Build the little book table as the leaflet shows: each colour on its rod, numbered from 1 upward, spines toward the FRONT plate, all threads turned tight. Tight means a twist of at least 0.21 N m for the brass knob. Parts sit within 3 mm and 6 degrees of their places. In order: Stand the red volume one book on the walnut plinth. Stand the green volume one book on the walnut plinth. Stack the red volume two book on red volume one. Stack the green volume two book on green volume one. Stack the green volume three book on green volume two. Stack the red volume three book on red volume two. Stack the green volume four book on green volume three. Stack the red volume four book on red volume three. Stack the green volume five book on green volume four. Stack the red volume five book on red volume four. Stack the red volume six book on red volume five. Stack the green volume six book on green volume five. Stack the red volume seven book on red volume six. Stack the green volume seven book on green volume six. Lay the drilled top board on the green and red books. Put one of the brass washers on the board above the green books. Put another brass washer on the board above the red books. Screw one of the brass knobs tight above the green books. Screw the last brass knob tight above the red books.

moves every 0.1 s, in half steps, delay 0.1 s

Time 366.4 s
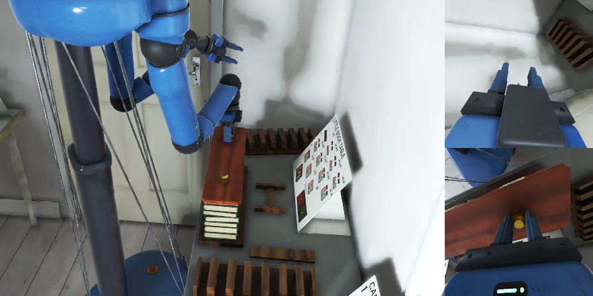C535 R509748624500600500542500591029e476701552 L518685679582542540461591483043e413705622

R502500499500600500500
R502500499500600500500
R502500499500600500500
R502500499500600500500
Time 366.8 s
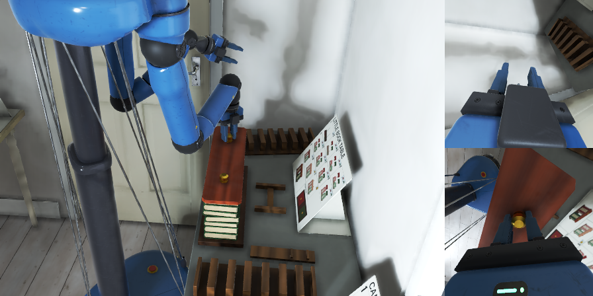C535 R510748624500600500596500528029e476701552 L518685679582542540461591483043e413705622

R502500499500592500500
R499500498500556500500
hold
hold
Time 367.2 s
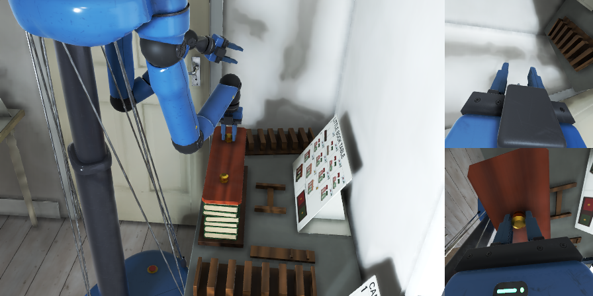C535 R510748624500600500599500484029e476701552 L518685679582542540461591483043e413705622

R499500498500500500500
hold
R499500498500500500510
R499500498500500500509
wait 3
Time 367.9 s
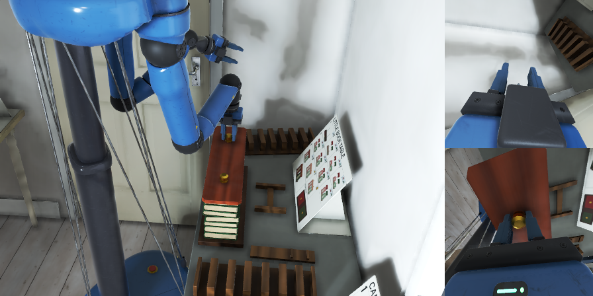C535 R510748624500600500599500484038e476701552 L518685679582542540461591483043e413705622

hold
R501498502500492500500
R501500502500454500500
R500500500500416500500
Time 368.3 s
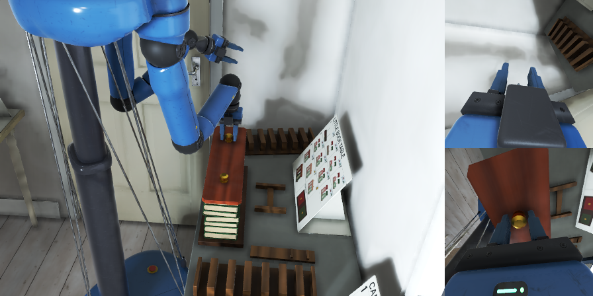C535 R510748624500600500600500499038e476701552 L518685679582542540461591483043e413705622

R500500500500398500500
R500498500500394500500
R500498500500394500500
R500498500500394500500
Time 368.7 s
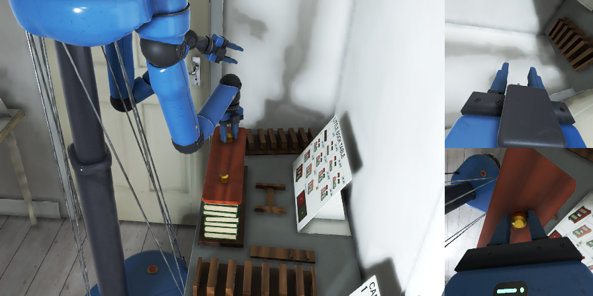C535 R510748624500600500570500571038e476701552 L518685679582542540461591483043e413705622

R500500500500394500500
R500500500500394500500
R499500498500394500500
R499500498500394500500
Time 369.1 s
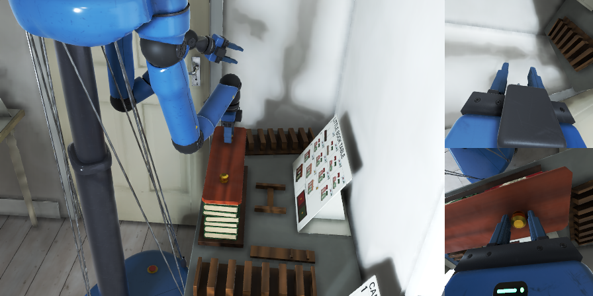C535 R510748624500600500486500599038e476701552 L518685679582542540461591483043e413705622

R500500500500394500500
R500500500500394500500
R500498500500394500500
R500498500500394500500
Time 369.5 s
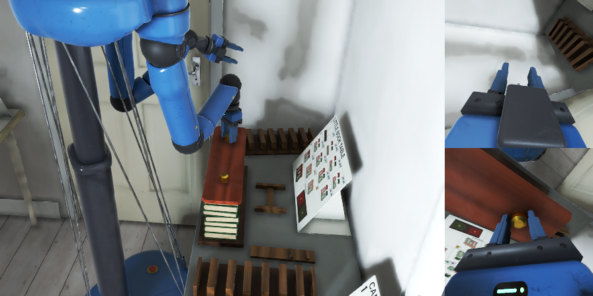C535 R510748624500600500424500565038e476701552 L518685679582542540461591483043e413705622

R500500500500394500500
R500500500500394500500
R500500500500394500500
R500500500500394500500
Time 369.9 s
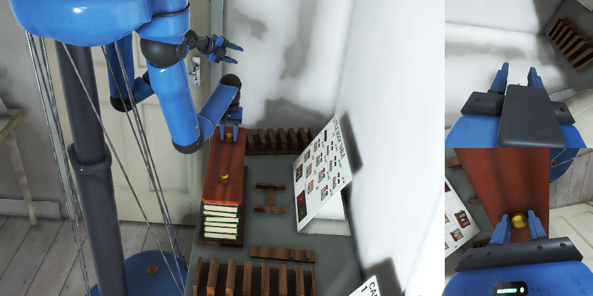C535 R510748624500600500401500490038e476701552 L518685679582542540461591483043e413705622

R500500500500394500500
R500498500500394500500
R500498500500394500500
R500500500500392500500
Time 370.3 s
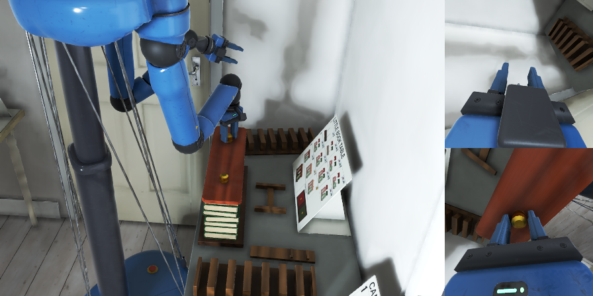C535 R510748624499600500440500420038e476701552 L518685679582542540461591483043e413705622

R500500500500394500500
R500500500502394499500
R499500498502394499500
R499500498500394500500
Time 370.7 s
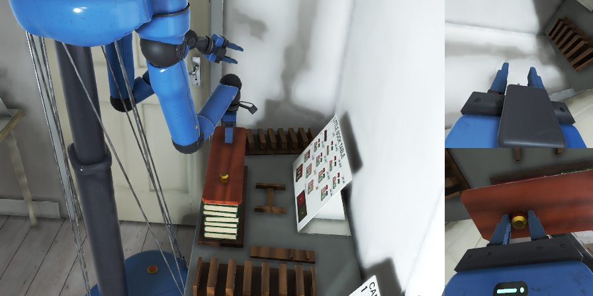C535 R510748624500600500527500404038e476701552 L518685679582542540461591483043e413705622

R500498500500394500500
R500498500500402500500
R500500500500440500500
R500500500500478500500
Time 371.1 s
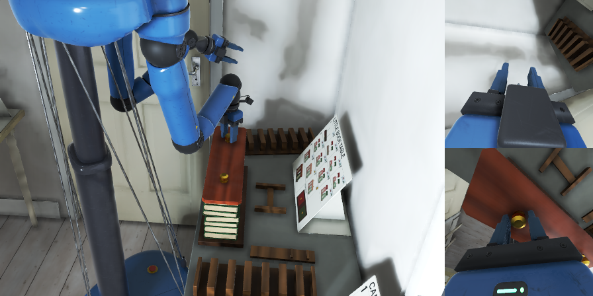C535 R510748624500600500574500433038e476701552 L518685679582542540461591483043e413705622

hold
R500500500500502500492
hold
R500498500500500500500
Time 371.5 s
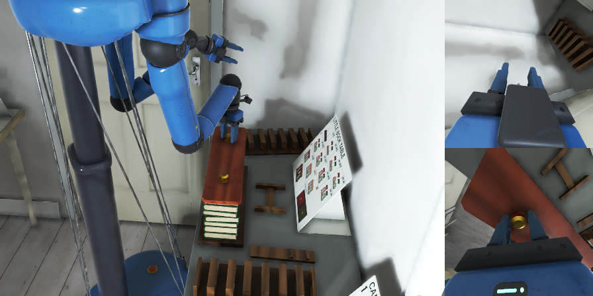C535 R510748624500600500575500434038e476701552 L518685679582542540461591483043e413705622

hold
hold
R500500500500500500492
hold
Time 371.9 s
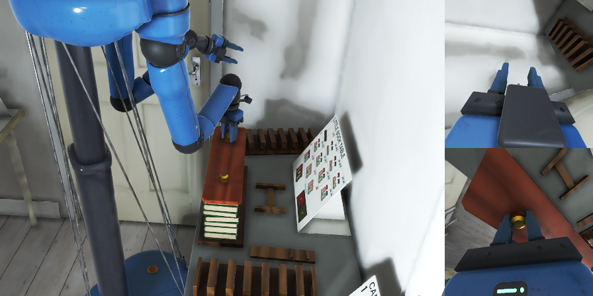C535 R510748624500600500576500435029e476701552 L518685679582542540461591483043e413705622

R499500498500500500492
R499500498500508500500
R499500498500542500500
R500502500500580500500
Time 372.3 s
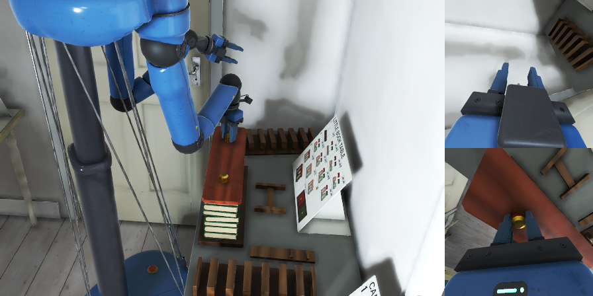C535 R510748624500600500559500419029e476701552 L518685679582542540461591483043e413705622

R500502500500596500500
R500502500500598500500
R500502500500600500500
R500502500500600500500
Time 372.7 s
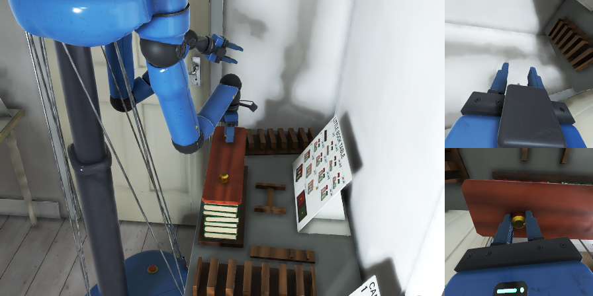C535 R510748624500600500496500400029e476701552 L518685679582542540461591483043e413705622

R500502500500598500500
R500502500500598500500
R500502500500600500500
R500502500500600500500
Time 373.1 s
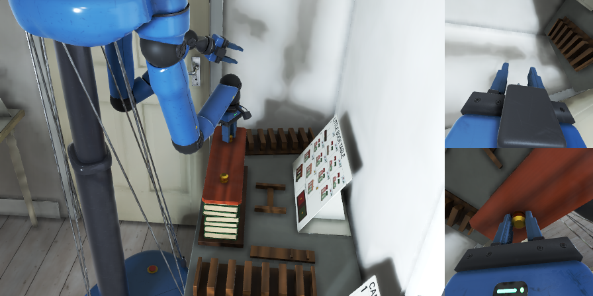C535 R510748624500600500428500431029e476701552 L518685679582542540461591483043e413705622

R500502500500600500500
R500502500500600500500
R500502500500598500500
R500502500500598500500
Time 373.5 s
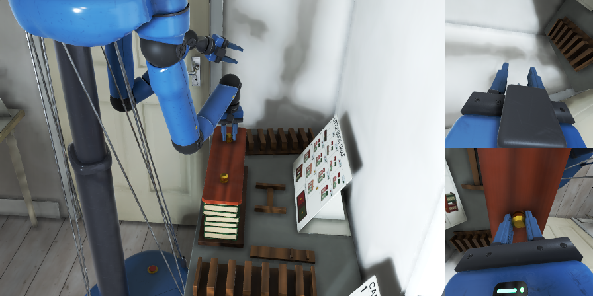C535 R510748623500600500400500500029e476701552 L518685679582542540461591483043e413705622

R500502500500600500500
R500502500500600500500
R500502500500600500500
R500502500500598500500
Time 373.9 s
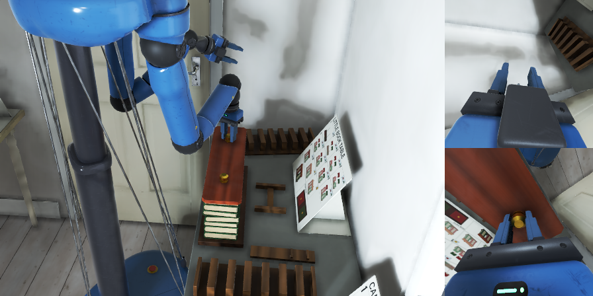C535 R509748624500600500435500576029e476701552 L518685679582542540461591483043e413705622

R500502500500598500500
R500502500500600500500
R500502500500600500500
R500502500500598500500
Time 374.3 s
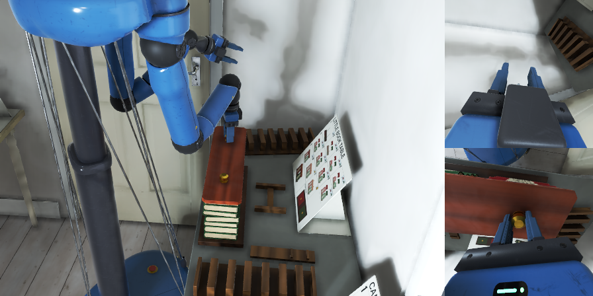C535 R509748624500600500505500600029e476701552 L518685679582542540461591483043e413705622

R502502499500598500500
R502502499500600500500
R502502499500600500500
R502502499500600500500
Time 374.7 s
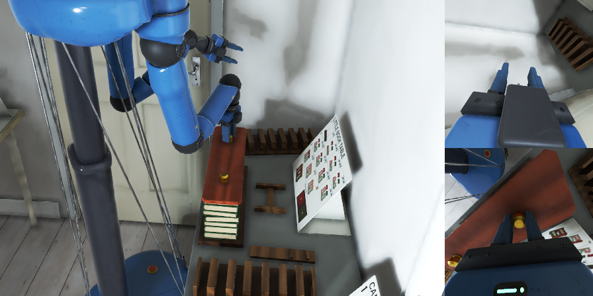C535 R509748624500600500566500575029e476701552 L518685679582542540462591483043e413705622

R502502499500600500500
R500502500500598500500
R500502500500598500500
R500502500500592500500
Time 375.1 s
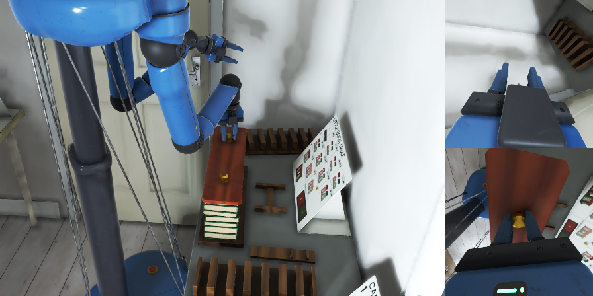C535 R510748624500600500600500500029e476701552 L518685679582542540461591483043e413705622

R500502500500558500500
R499502498500520500500
hold
hold
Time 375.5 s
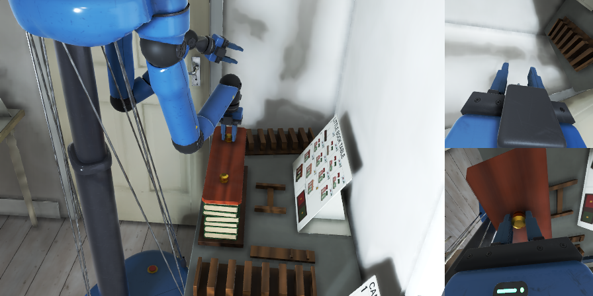C535 R510748624500600500598500483029e476701552 L518685679582542540461591483043e413705622

R499500498500500500510
R499500498500500500509
hold
R500500500
hold
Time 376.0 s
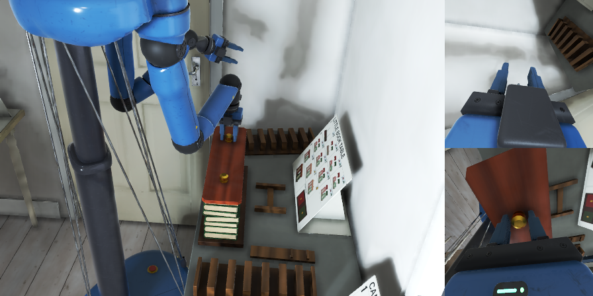C535 R509748624500600500598500482038e476701552 L518685679582542540461591483043e413705622

hold
R500500500500474500500
R500500500500432500500
R500500500500404500500
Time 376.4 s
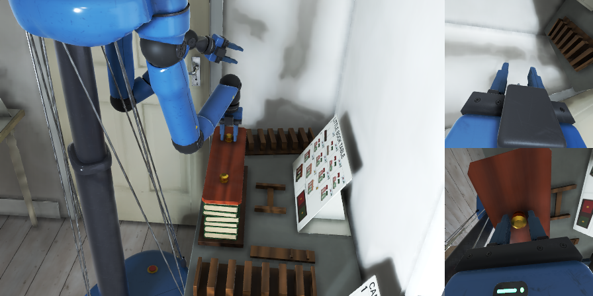C535 R510748624500600500600500507038e476701552 L518685679582542540461591483043e413705622

R500498500500394500500
R500498500500394500500
R500500500500394500500
R500500500500394500500
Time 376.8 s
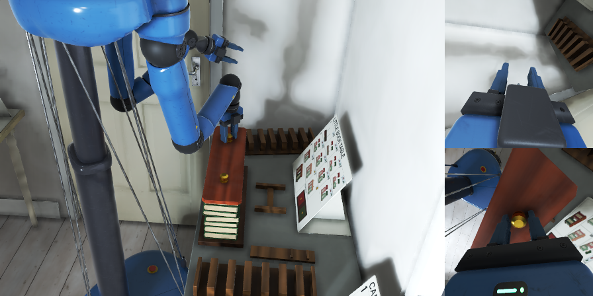C535 R510748624500600500555500583038e476701552 L518685679582542540461591483043e413705622

R499500498500394500500
R500500500500394500500
R500500500500394500500
R500498500500394500500
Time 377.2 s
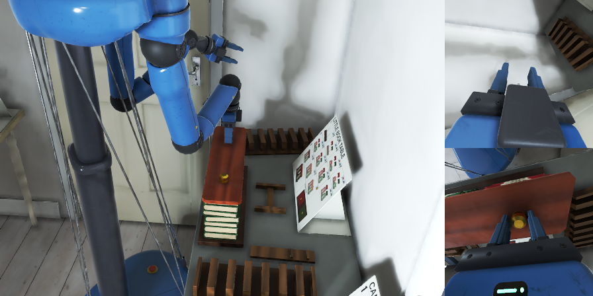C535 R510748624500600500477500597038e476701552 L518685679582542540461591483043e413705622

R500498500500394500500
R500500500500394500500
R500500500498396501500
R499500498498396501500
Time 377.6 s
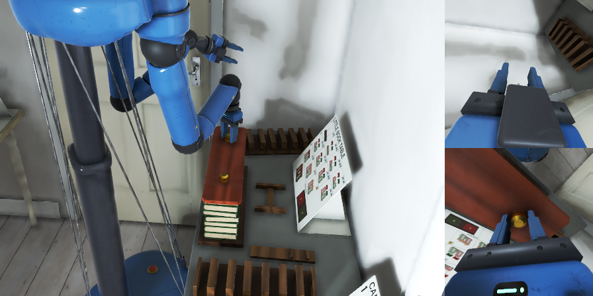C535 R510748624500600500419500559038e476701552 L518685679582542540461591483043e413705622

R500500500500394500500
R500500500500394500500
R500500500500394500500
R500498500500394500500
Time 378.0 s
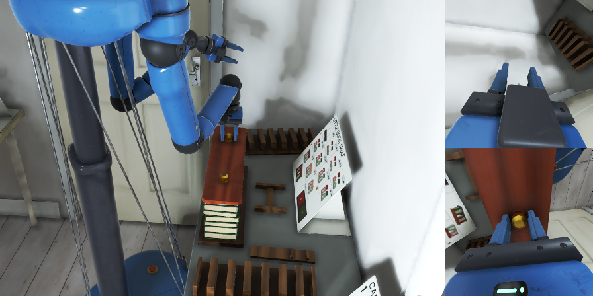C535 R510748624500600500402500481038e476701552 L518685679582542540461591483043e413705622

R500498500500394500500
R500500500500394500500
R500500500500394500500
R499500498500394500500
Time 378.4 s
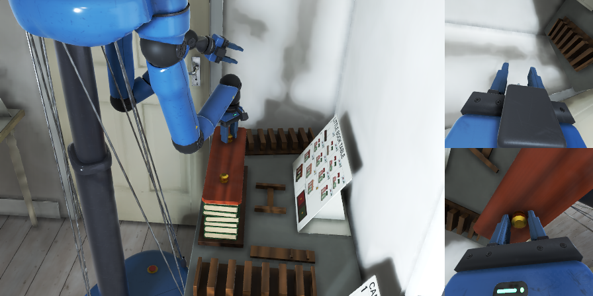C535 R510748624500600500447500415038e476701552 L518685679582542540461591483043e413705622

R499500498500394500500
R500500500500394500500
R500498500500394500500
R500498500500396500500
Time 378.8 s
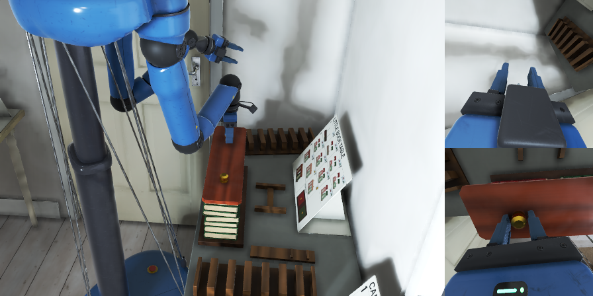C535 R510748624500600500525500403038e476701552 L518685679582542540461591483043e413705622

R500500500500394500500
R500500500500418500500
R500500500500462500500
hold
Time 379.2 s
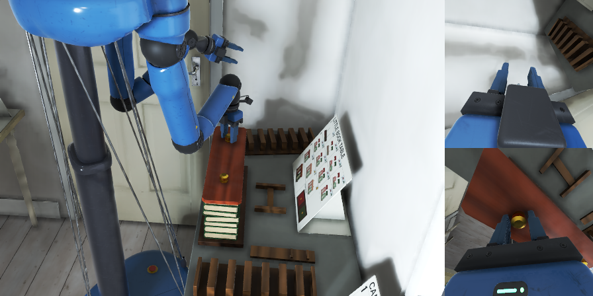C535 R510748624500600500574500433038e476701552 L518685679582542540461591483043e413705622

hold
R500498500501500502492
hold
hold
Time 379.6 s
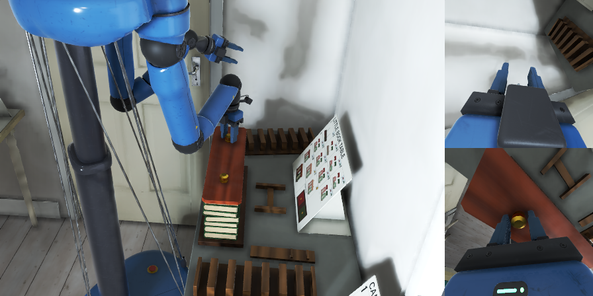C535 R510748624499600500574501433030e476701552 L518685679582542540461591483043e413705622

R500500500499502498492
hold
R499500498500500500492
R499500498500524500500
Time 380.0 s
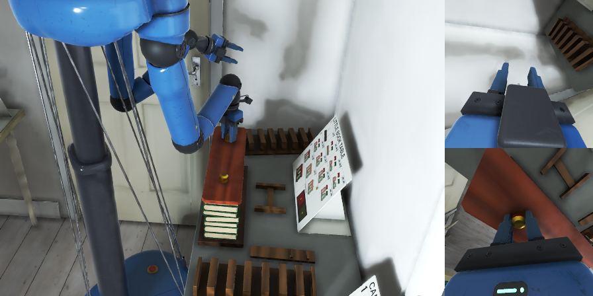C535 R510748624500600500572500431029e476701552 L518685679582542540461591483043e413705622

R499502498500566500500
R499502498500594500500
R499502498500602500500
R500502500500602500500
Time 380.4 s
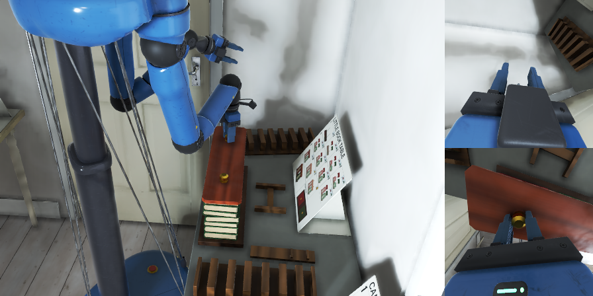C535 R510748624500600500520500402029e476701552 L518685679582542540461591483043e413705622

R500502500500602500500
R500502500500602500500
R500502500500604500500
R500502500500604500500
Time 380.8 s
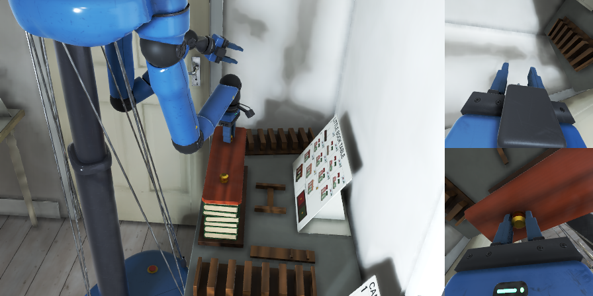C535 R510748623500600500436500423029e476701552 L518685679582542540461591483043e413705622

R500502500500602500500
R500502500500602500500
R500502500500604500500
R500502500500604500500
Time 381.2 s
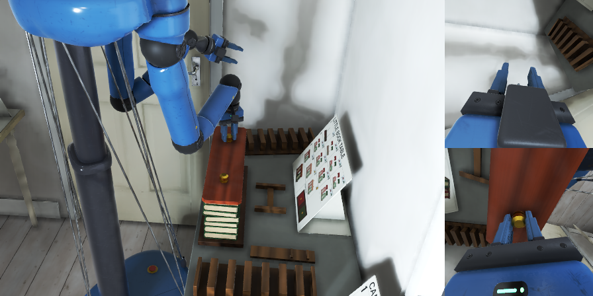C535 R510748623500600500402500481029e476701552 L518685679582542540461591483043e413705622

R500502500500602500500
R500502500500602500500
R500502500500604500500
R501502502500604500500
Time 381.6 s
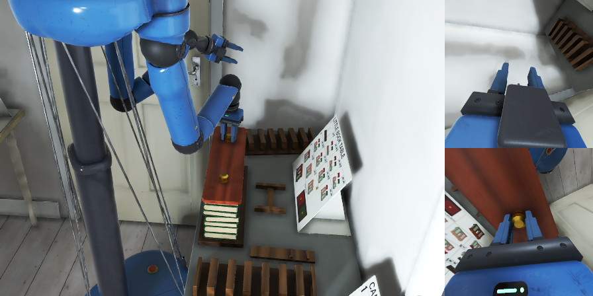C535 R509748623500600500418500557029e476701552 L518685679582542540461591483043e413705622

R501502502500602500500
R501502502500602500500
R500502500500604500500
R500502500500604500500
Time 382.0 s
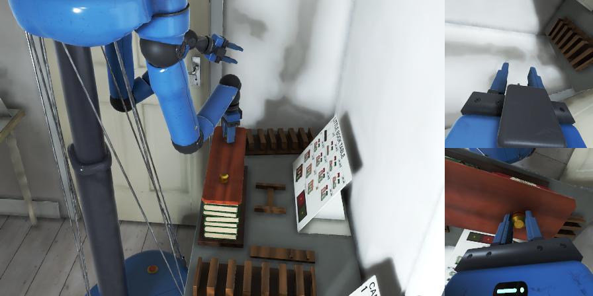C535 R509748624500600500482500598029e476701552 L518685679582542540461591483043e413705622

R502500499500604500500
R502500499500582500500
R502500499500540500500
hold
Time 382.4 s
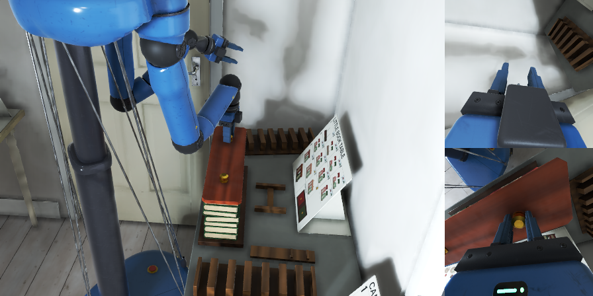C535 R509748624500600500537500593029e476701552 L518685679582542540461591483043e413705622

hold
R500500500500538500500
R500500500500576500500
R500500500500588500500
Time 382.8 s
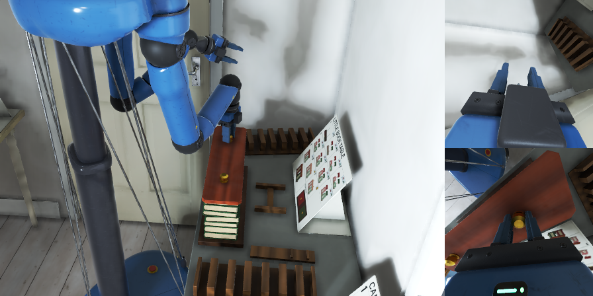C535 R510748624500600500561500579029e476701552 L518685679582542540461591483043e413705622

R500500500500590500500
R500500500500592500500
R500500500498590501500
R502500499500590500500
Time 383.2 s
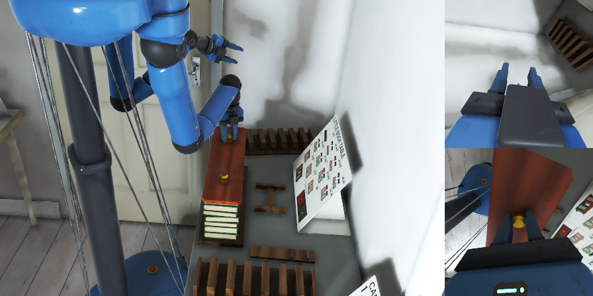C535 R510748624500600500599500515029e476701552 L518685679582542540461591483043e413705622

R502500499500584500500
R500500500500552500500
R500500500500518500500
hold
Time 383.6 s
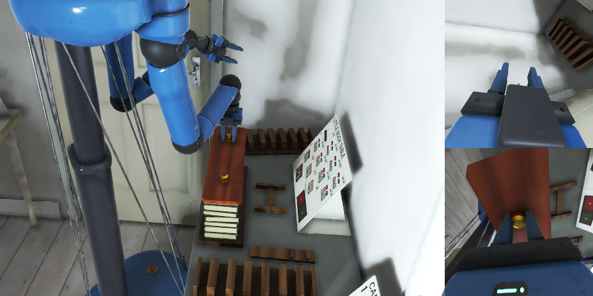C535 R510748623500600500599500484029e476701552 L518685679582542540461591483043e413705622

hold
R500500500500502500513
hold
hold
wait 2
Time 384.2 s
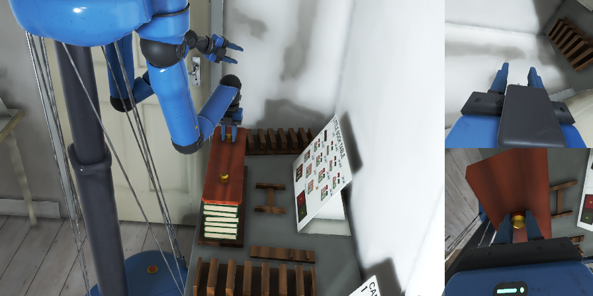C535 R510748623500600500599500484040e476701552 L518685679582542540461591483043e413705622

hold
R500496500
R500488500
R500482500
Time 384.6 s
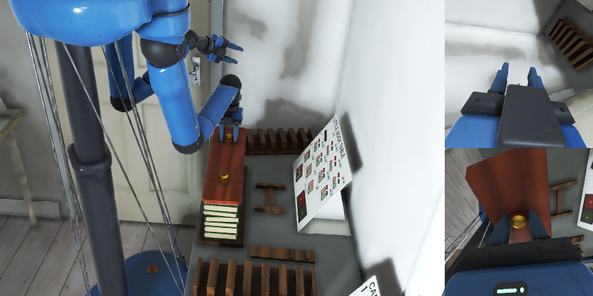C535 R510747624500600500599500483042e476701552 L518685679582542540461591483043e413705622

R500480500
R500474496501498497514
R501462488503496492500
R500456478505494484500
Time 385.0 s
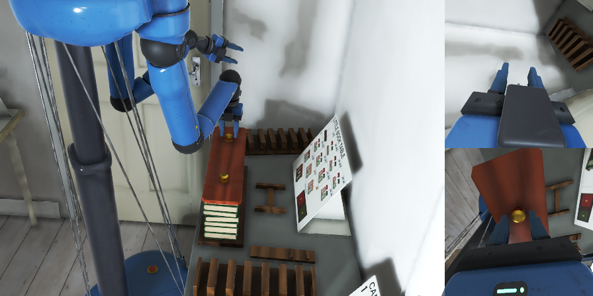C535 R510741622503600502599498485042e475702551 L518685679582542540461591483043e413705622

R499456467508492476500
R501454462511490472500
R502454459512490470500
R500456460512490470500
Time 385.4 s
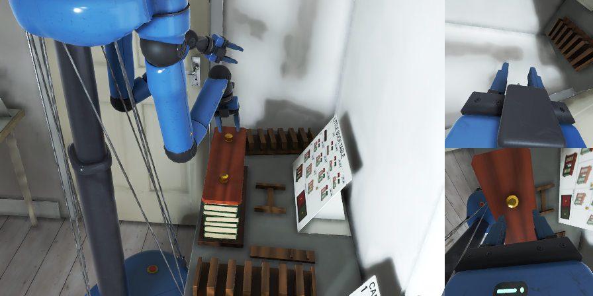C535 R510731614523597510597478491056e469704540 L518685679582542540461591483043e413705622

R502460463511490472500
R503466470509492478500
R501476479505494484500
R501488488
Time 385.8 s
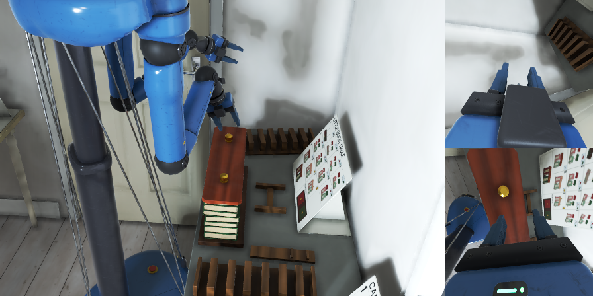C535 R510723608538591519592462494056e465705529 L518685679582542540461591483043e413705622

R500496496501500497500
hold
R500500500
hold
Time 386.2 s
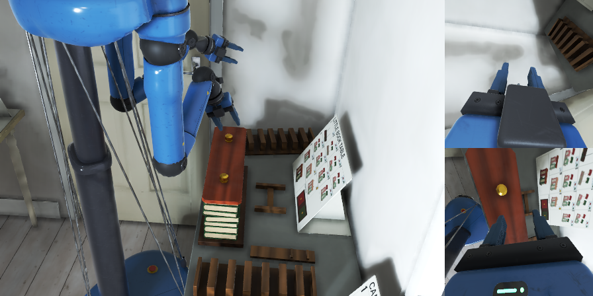C535 R510722607539590519592461494056e464705528 L518685679582542540461591483043e413705622

hold
hold
hold
hold
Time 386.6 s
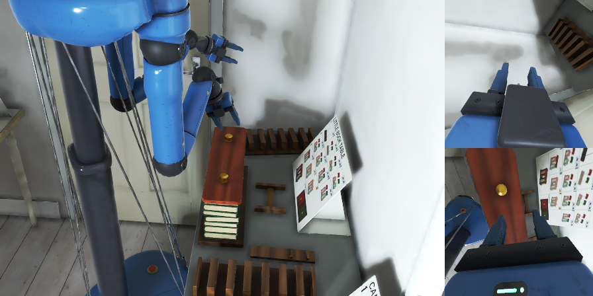C535 R510722607539590519592461494056e464705528 L518685679582542540461591483043e413705622

hold
hold
hold
hold
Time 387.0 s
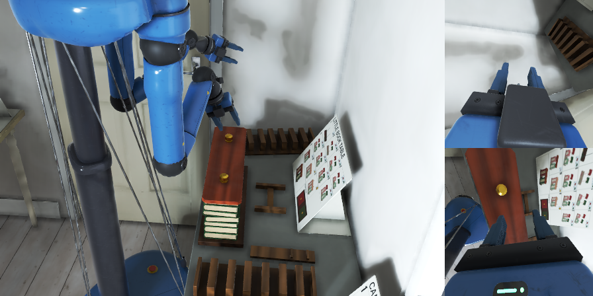C535 R510722607539590519592461494056e464705528 L518685679582542540461591483043e413705622

done
